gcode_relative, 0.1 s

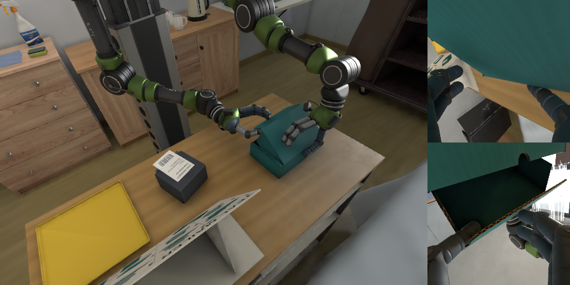R 582 -16 948, 89 46 5, -46 87 16, 47, tips 0 -33 145, 12 33 147, -12 31 146. L 707 -9 911, -18 -69 -70, 44 57 -69, 84, tips 0 47 146, 12 -54 147, -12 -54 147. Base. Camera 867 -492 1430, -52 46 -72, 71 70 -8

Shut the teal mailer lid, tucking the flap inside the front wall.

T1 G91 G1 X0.0 Y0.0 Z0.0 A0.0 B0.0 C0.0 S47.5
T2 G91 G1 X-2.9 Y-4.5 Z-0.2 A-0.4 B-0.5 C-1.4 S81.6
